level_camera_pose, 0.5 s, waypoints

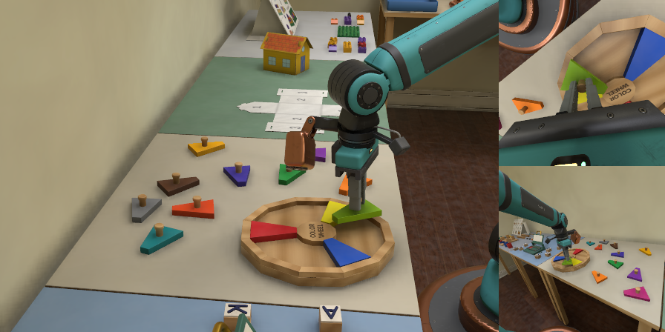R 201 558 1096, 7 100 4, -45 7 -89, 16. Camera 632, 0 41 91, 100 0 0
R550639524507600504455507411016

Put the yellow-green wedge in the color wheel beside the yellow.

R550641524506600503455506411000
